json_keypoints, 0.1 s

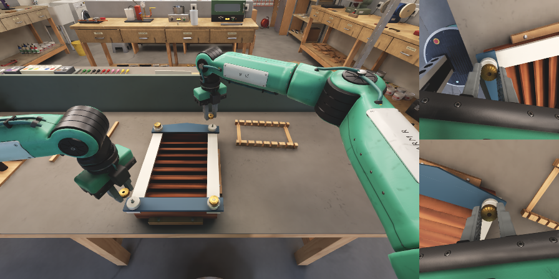R 698 -1 131, 1 0 -100, 49 -87 1, 24. L 367 225 130, -1 0 -100, 90 -43 -1, 25. Base. Head 0 44. Camera 138 2 542, 72 0 -70, 0 -100 0
{"right": {"points": [697.3, -0.3, 251.2, 687.4, 18.4, 131.0, 709.2, -20.1, 131.4]}, "left": {"points": [368.2, 225.8, 249.7, 387.4, 215.7, 129.6, 346.9, 235.0, 129.8]}, "base": [0.0, 0.0, 0.000], "head": [0.002, 0.766]}

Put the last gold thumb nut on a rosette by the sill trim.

{"right": {"points": [694.5, -1.1, 249.2, 690.6, 7.0, 129.1, 700.5, -10.4, 129.3]}, "left": {"points": [366.2, 222.9, 245.7, 374.2, 218.1, 125.7, 356.2, 226.7, 125.8]}}
